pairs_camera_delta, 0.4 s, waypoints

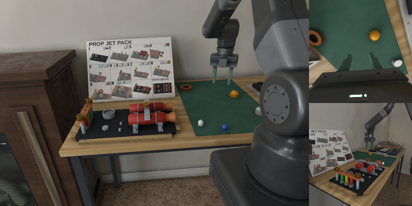R 304 -100 910, 4 89 45, 92 15 -37, 54. Camera 1229, -4 -89 -45

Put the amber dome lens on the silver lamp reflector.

position x=+74 y=+13 z=+29 rotation rx=+0.3 ry=-0.4 rz=-0.4
